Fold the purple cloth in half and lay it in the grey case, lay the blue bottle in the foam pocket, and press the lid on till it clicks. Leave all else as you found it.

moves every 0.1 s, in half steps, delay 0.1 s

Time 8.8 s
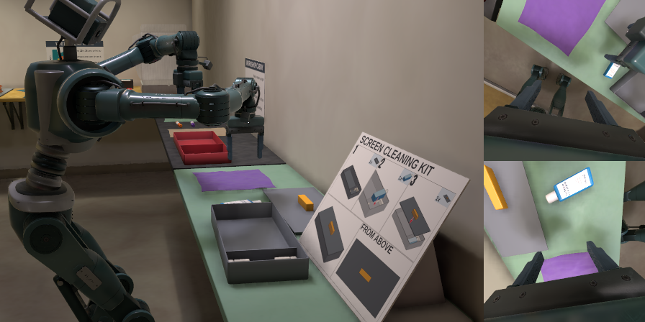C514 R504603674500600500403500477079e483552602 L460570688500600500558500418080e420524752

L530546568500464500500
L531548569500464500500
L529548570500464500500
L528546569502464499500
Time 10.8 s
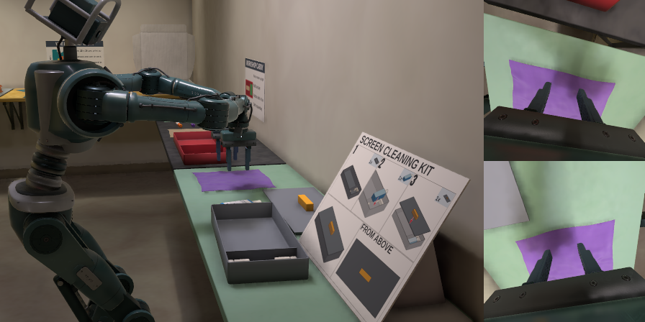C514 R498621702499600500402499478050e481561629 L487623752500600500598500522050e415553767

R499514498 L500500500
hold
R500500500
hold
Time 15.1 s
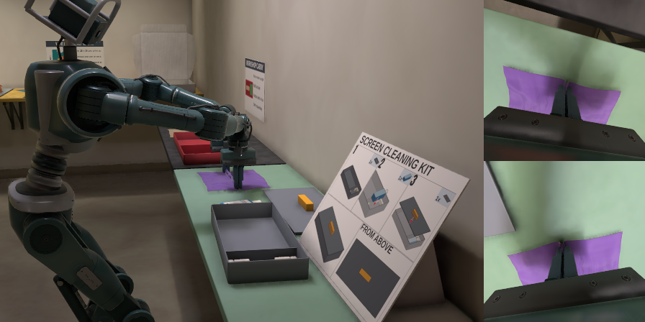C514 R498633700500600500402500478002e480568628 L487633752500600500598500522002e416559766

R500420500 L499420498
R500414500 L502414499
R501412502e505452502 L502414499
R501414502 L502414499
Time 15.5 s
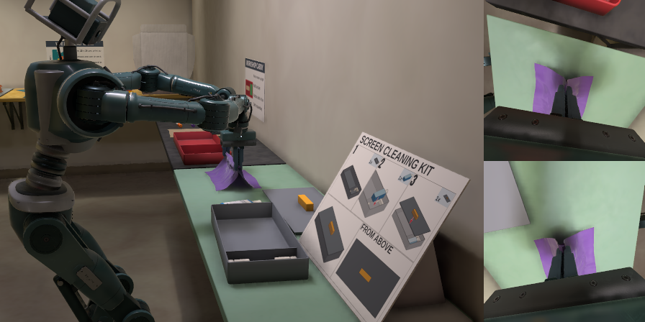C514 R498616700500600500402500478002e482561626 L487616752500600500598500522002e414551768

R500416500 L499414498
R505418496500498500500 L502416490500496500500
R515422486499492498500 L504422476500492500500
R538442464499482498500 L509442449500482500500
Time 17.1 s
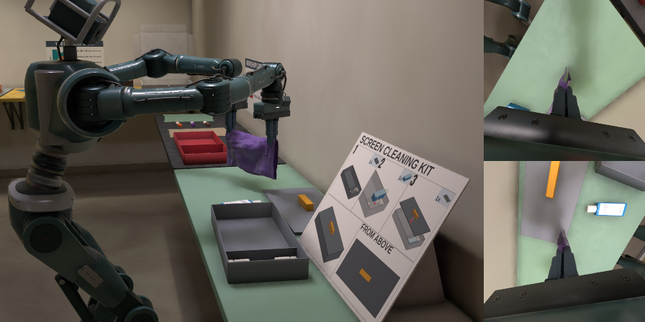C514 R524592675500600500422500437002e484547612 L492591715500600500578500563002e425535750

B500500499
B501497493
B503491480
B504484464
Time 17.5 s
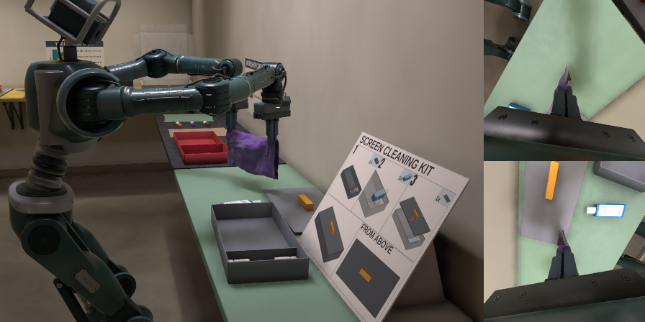C514 R525592672500600500421500439002e483547611 L493591714501600500579500562002e426535749

L503502496501500502500 B506478451
B507473440
B508469432
B508467427
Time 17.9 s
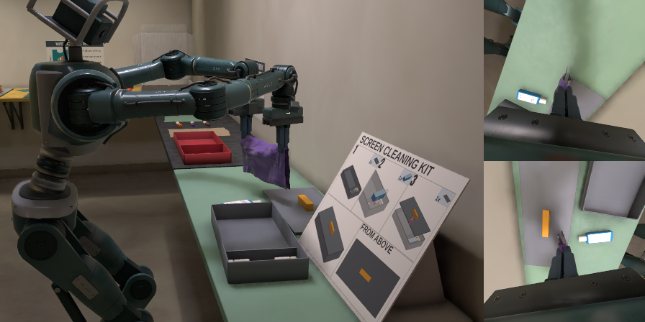C514 R532592640500600500413500451002e482547589 L506591686500600500587500549002e443536734

B508466426
B508467427
B507469432
B506473439
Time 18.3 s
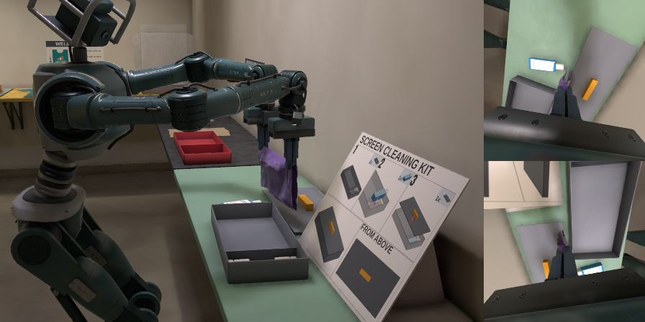C514 R533592594500600500404500471002e473547555 L518591644500600500596500529002e466536704

B506478449
B505483462
B503490477
L499500503
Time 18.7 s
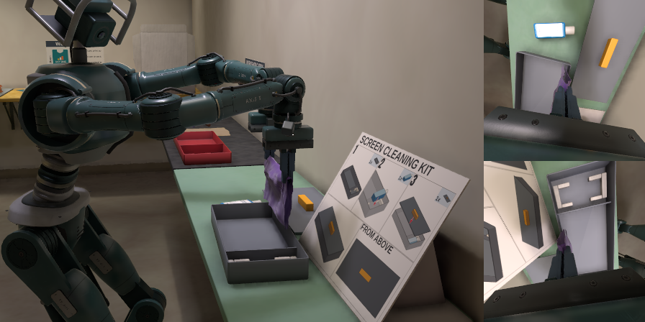C514 R528592565500600500401500485002e462547532 L520591616500600500599500516002e479536681

hold
hold
hold
R501500497
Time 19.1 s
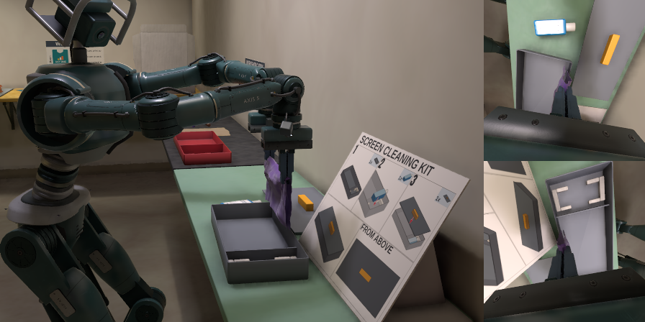C514 R527592564500600500401500485002e461547531 L520591616500600500599500515002e480536679

hold
hold
hold
hold
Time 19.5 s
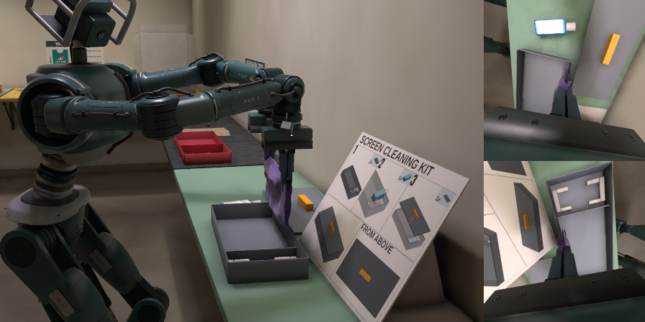C514 R528592564500600500401500486002e461547531 L520591616500600500599500515002e480536679

hold
hold
R501522497 L501522497
R502546495 L502546495
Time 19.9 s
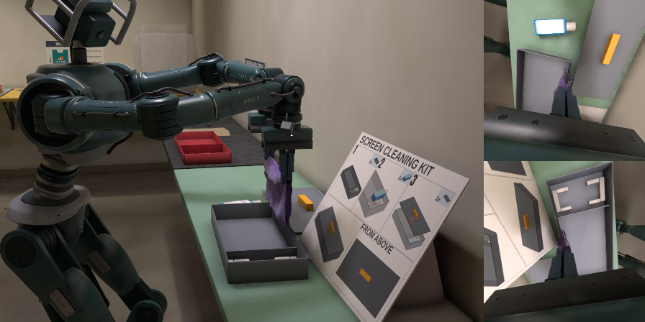C514 R528592564500600500401500486002e461547531 L520591616500600500599500515002e480536679

R500566491 L500566491
R493570490 L493570490
R475562490 L476562492
R458552491 L459550493500502500500
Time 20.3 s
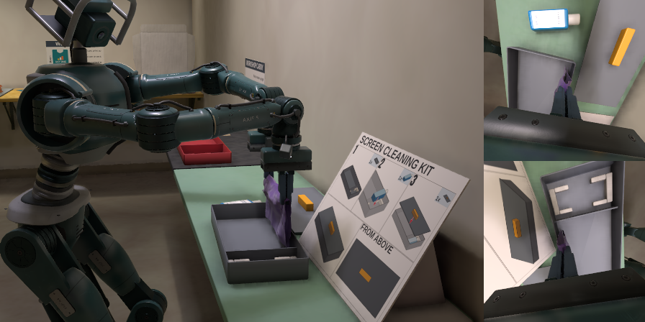C514 R527605562500600500401500486002e460553529 L519605614500600500599500515002e481542678

R448542494501500502500 L450542493
R446540493 L447542492
R447540492e466514461 L447542492
R447544492e468512465 L447542492
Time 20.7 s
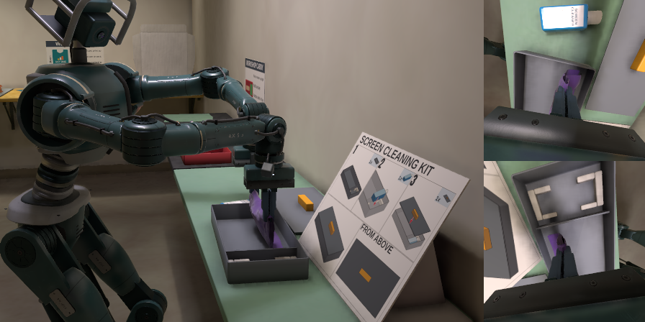C514 R516615560500600500401500485002e454558521 L509614612500600500599500515002e481545680

R450542493e470514470 L450542493
R453542494e468514471 L453540494
R460540495 L460540495
R466540494 L467540496
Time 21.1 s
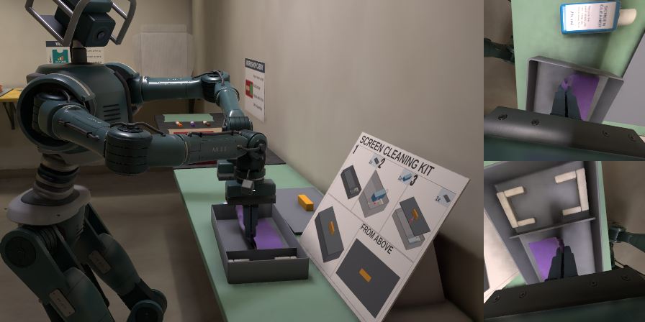C514 R506624559500600500401500486002e447561514 L498623611500600500599500515002e481548681

R473536495 L473536495
R479532497502500499522 L479532497500500500522
R488520499 L488520497
R496510500 L496508500
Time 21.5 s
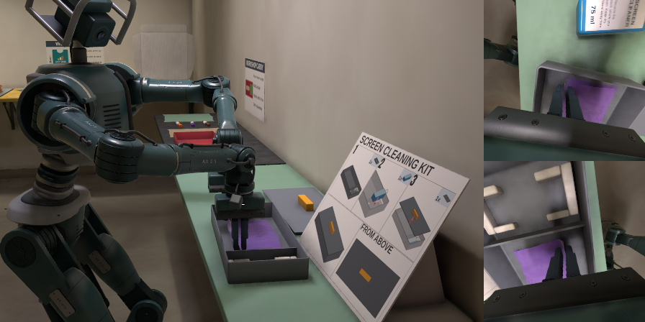C514 R501631558500600500401500486012e443564511 L493631610500600500599500515012e482552680

R500502500 L500502500
hold
hold
hold
R500478500 L500476500
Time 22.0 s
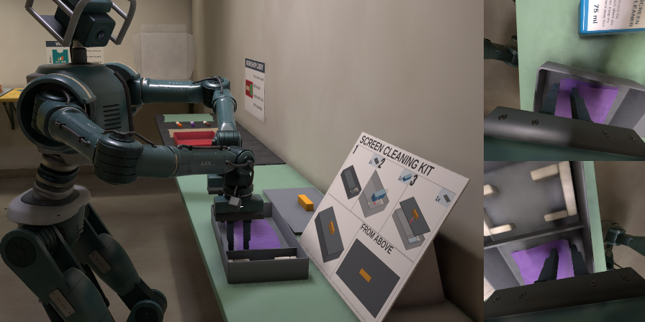C514 R500632558500600500401500486024e443565510 L493631610500600500599500515024e482552680

R500456500 L500452500
R501438502498498501500 L501434502500502500500
R501434506 L503430505500506500500
R506448517501494502500 L505440515500516500500
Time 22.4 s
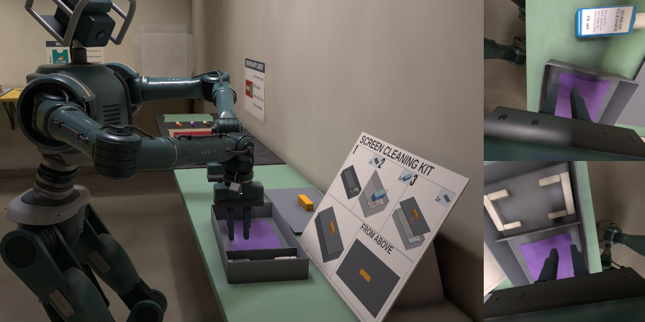C514 R500622558500600500401500485024e443562510 L493621610500600500599500514024e481548681

R509468523501490502500 L506458526500528500540
R508488516 L509480533500534500540
R503496507 L510494535500536500540
L510502535501538502532
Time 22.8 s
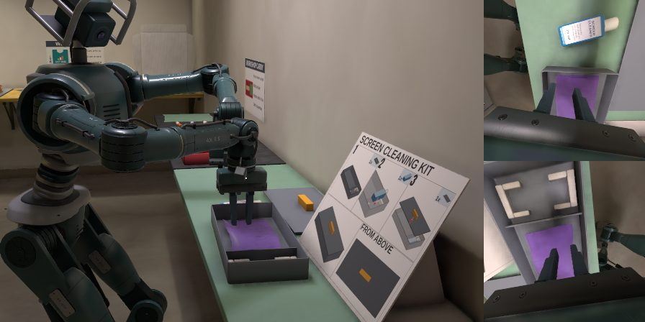C514 R502616562499600500402499480024e445559512 L494613616500600500600500493038e481543687

L507504534501538502500
L507504534500536500500e496494529
L509504533500536500500e495496531
L510504535500536500500
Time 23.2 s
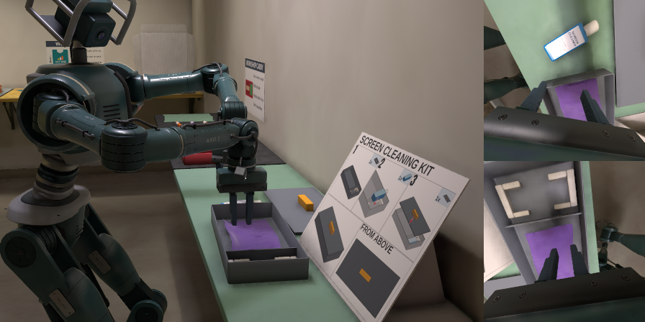C514 R502616562499600500402499480024e446559512 L496614623500600500594500467065e480543694

L510504535500536500500
L508504536500538500500
L507504534501538502500
L507504534501536502500
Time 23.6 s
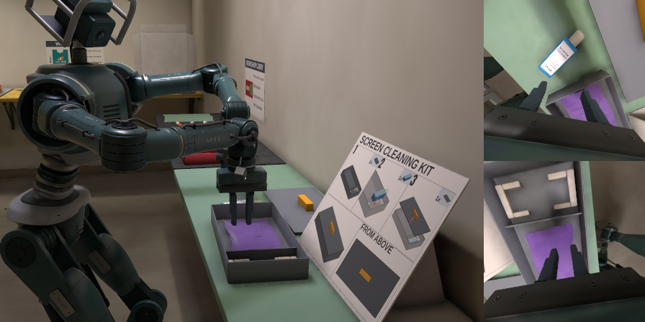C514 R502616562499600500402499480024e446559512 L498614630500600500582500442065e479544701

L509504533500536500500
L510504535500536500500
L510504535500536500500
L508504536500536500500
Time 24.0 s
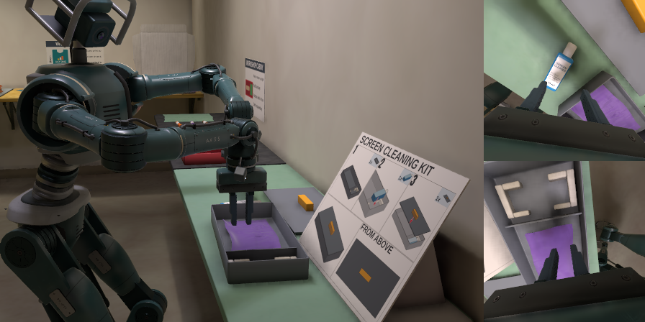C514 R502616562499600500402499480024e446559512 L500615638500600500563500423065e478545707

L507502532500536500500
L506502526500530500500
L506502517500520500500
L504502509500510500500
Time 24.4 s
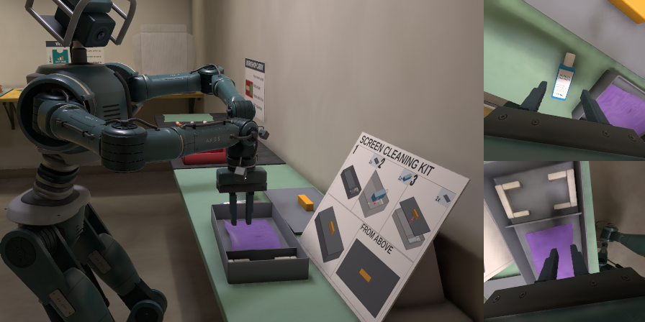C514 R502616562499600500402499480024e446559512 L502616644500600500543500410065e476545712

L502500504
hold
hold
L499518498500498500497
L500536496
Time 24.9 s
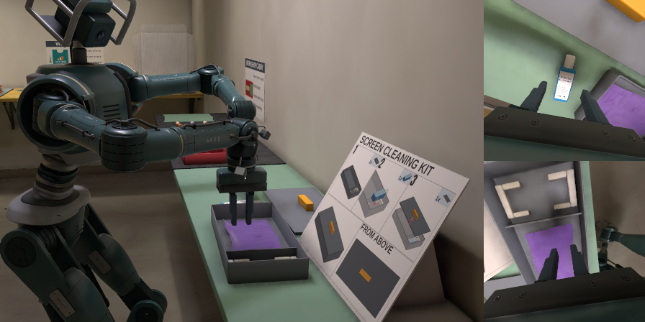C514 R502616562499600500402499480024e446559512 L502616645500600500541500409065e475546713

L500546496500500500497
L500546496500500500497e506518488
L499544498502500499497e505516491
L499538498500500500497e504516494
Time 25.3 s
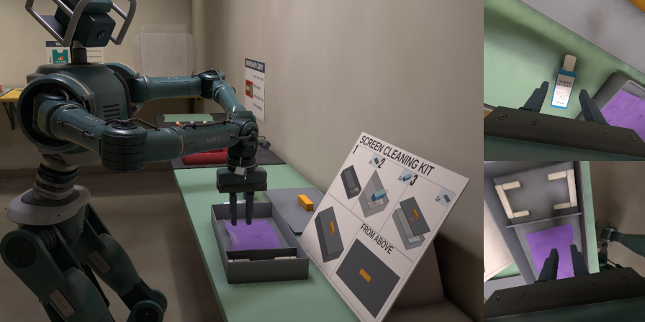C514 R502616562499600500402499480024e446559512 L502625644500600500541500409059e476550712

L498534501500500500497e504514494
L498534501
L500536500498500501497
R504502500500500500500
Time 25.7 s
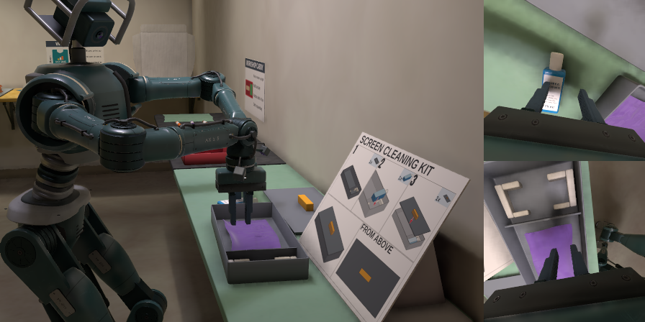C514 R501616562500600500402500480024e446559512 L502628644500600501541501409055e477551710

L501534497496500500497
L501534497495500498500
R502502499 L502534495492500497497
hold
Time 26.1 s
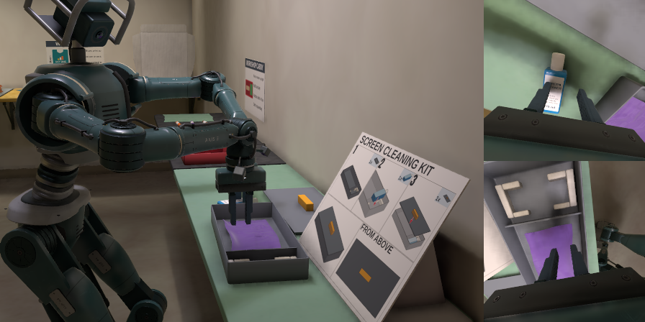C514 R501616562500600500402500480024e446559512 L502629644499600504541504409051e477551709

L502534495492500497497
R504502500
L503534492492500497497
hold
